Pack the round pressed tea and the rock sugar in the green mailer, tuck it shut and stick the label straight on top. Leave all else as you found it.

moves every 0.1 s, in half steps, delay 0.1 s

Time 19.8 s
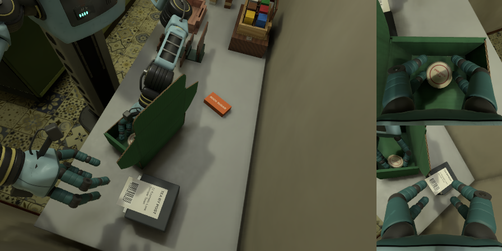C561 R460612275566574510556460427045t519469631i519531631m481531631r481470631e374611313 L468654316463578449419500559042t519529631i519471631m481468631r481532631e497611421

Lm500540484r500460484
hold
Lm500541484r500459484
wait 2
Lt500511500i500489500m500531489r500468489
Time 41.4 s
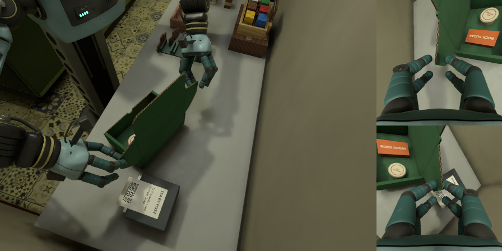C561 R467621285566574510556460427003t519490631i519509632m481512631r481489631e373616315 L517621352510574434415541533019t519516631i519481631m481481631r481520631e524592463

Rt500500499m500495500r500505500 Lt500494500i500505500m500505500r500495500
Rt500499499i500499499m500495500r500505500 Lt500494500i500505500m500505500r500495500
Rt500504498i500492497m500497498r500503498 Lt500494500i500505500m500505500r500495500
Rt500508498i500488495m500493496r500507496 Lt500495500i500505500m500505500r500495500
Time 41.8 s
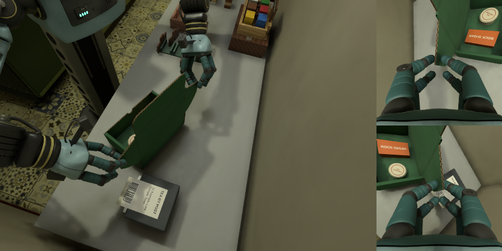C561 R467621285566574510556460427003t519491631i519510632m481507632r481493631e373616315 L517621352510574434415541533006t519509632i519486631m481486631r481514631e524592463

Rt500511496i500484492m500488493r500511493 Lt500499499i500505500m500505500r500495500
Ri500485493 Lt500500499i500500499m500505500r500495500
Rr500510495 Li500500499m500505500r500495500
R498498505502504499500m500490495 L497498503499496503500i500502499m500503500r500497500
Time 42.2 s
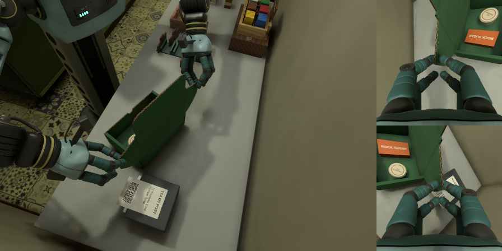C561 R467621285566574510556460427000t519493631i519508632m481506630r481494630e373616315 L517621352510574434415541533004t519508631i519488631m481492631r481508631e524592463

R495498508506508500500 L493498505498492507500t500496499i500508498m500504498r500496498
R490498512513516502500 L486500509498484513500t500493497i500513496m500508495r500491495
R485500516520522501500 L481500511497476520500t500491496i500514494m500511494r500488494
R482500521525526504500e486508507 L475502513495470527500r500489494
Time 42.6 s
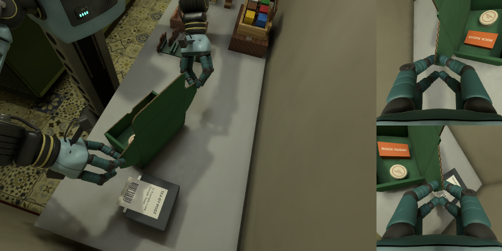C561 R466621286566574510552464423000t518493631i519508632m481506630r481494630e371616315 L516621353510574434412538528000t519507631i519490631m481494630r481506630e524593464

R481500524527530503500 L471502515494468530500t500491496i500513494m500511495
R484500527527532505500 L471500513494466530500
R485500529527532505500 L470500511496468529500
R486500531529532504500 L467500508496468529500
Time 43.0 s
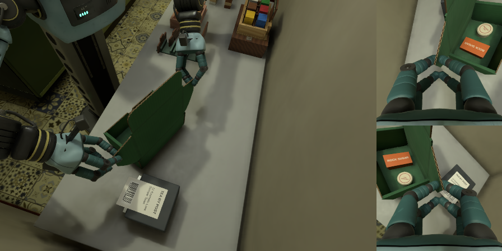C561 R463622289566574509539477411000t518494630i519508632m481506630r481494630e367617317 L512622355511574434403524511000t518505630i519490631m481494630r481506630e524594464

R487500535529532504500 L466500506496468529500
R490500538529532504500 L463500503496466529500
R491500539531532504500 L460500500494466532500t501495498
R493500541531532504500t501506498 L459500498494468532500
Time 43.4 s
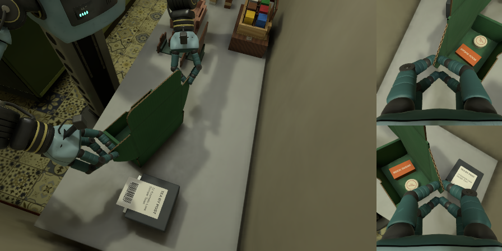C561 R461622293566574509522492403000t518495630i519509632m481506630r481494630e364617318 L507622355511574434401508492000t518503629i519489631m481494630r481506630e524596463

R494502543531532504500 L460500495494468530500
R496502542531534504500 L462502495494468530500
R497502544531534504500 L461502493496466529500
R500504542529534504500e496514508 L461504491496466531500
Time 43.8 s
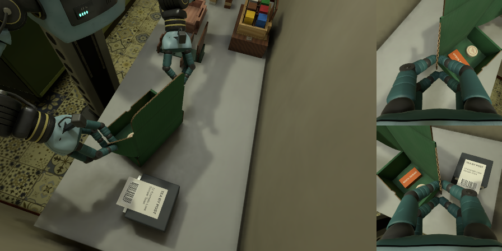C561 R460622299567574509503509401000t518495631i519509631m481506630r481494630e361618320 L501622355511574434404491474000t518504630i519490631m481494630r481506630e523598460

R502504540529532504500 L464504490496466531500
R503504537529530504500 L464506490496468529500
R501506538529530504500 L469506490495470527500
R501508538529530504500 L467508491495470527500
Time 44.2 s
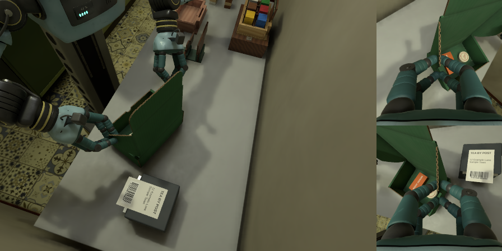C561 R460622305567574509485525404000t518494631i519508631m481506630r481494630e361620321 L495622353511574434413475457000t518505631i519491630m481494630r481506630e522600456

R503508537529530504500 L469510490496470529500
R503510533527528505500t500509495i499486494 L471510489495472527500
R502510529523524504500 L473510491496476525500t500492496i499512495
R502508523518518504500 L481508494498482518500
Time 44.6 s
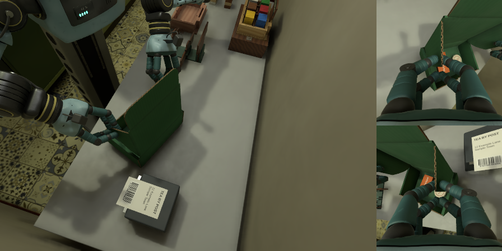C561 R460623310567574509469538413000t518492631i519507631m481506630r481494630e360622322 L490623352511574434426461445000t518506631i519491630m481494630r481506630e520603452

L489506498
Ri499488495
L497504499i499511496
hold
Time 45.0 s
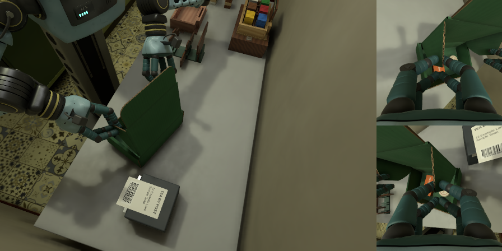C561 R460624312566574509463543417000t518492631i519507631m481506630r481494630e360622322 L488624351511574434432457441000t518507631i519492630m481494630r481506630e520604451

hold
hold
R502502506503502501500i499489496m500491496r500509496 L497504499499498504500i499509497m500510495r500491495
R503504509507506502500t501509496i499491497m500492497r500508497 L494504500498494507500t500492496i499507498m500508496r500492496
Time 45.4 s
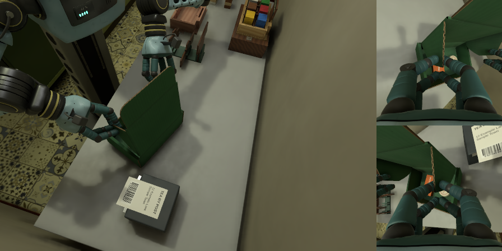C561 R460624312566574509463543418000t518492631i519507631m481506630r481494630e360622322 L488624351511574434432457441000t518507631i519492630m481494630r481506630e520604451

R503506514511510502500i499492497m500493497r500507497 L491508499498490511500t500493497i499506498m500507497r500493497
R502508516513514502500t501508496i499492497m500494497r500506497 L487510498498486513500i499506498m500506497r500494497
R500510519513514502500t500508497i499493498r500506498 L485512499498486513500i499505499r500494498
R499512520511512502500i499493498m500495498r500505498 L483514500500488511500t501494497i499505499m500505498
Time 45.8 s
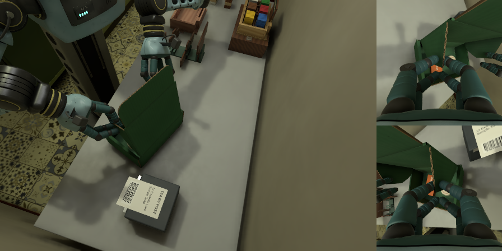C561 R460625314566574509457548423000t519492631i519507631m481506630r481494630e359623323 L487625351511574434439452437000t518507631i519491630m481494630r481506630e519605450

R496514518i499494498 L484516502499492509500i499504499r500495498
R493516517504504501500t500507497i499493498 L484518504i499504499
R493520515i499493498m500495498r500505498 L488520507i499504499
R490522514i499493498 L488522509i499504499m500505498
